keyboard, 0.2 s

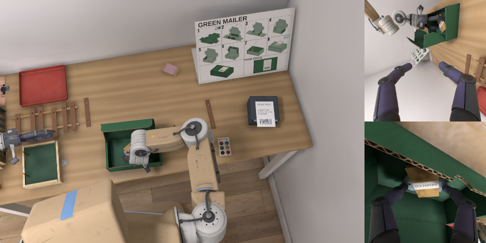R -197 1411 389, -19 93 32, -85 0 -53, 74, tips 0 -45 146, 0 45 146. L -476 1187 390, 90 33 27, -38 92 13, 57, tips 0 37 146, 0 -36 147. Base. Camera 1438, 0 94 35, 100 0 0

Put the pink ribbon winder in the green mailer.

R> r4 x1
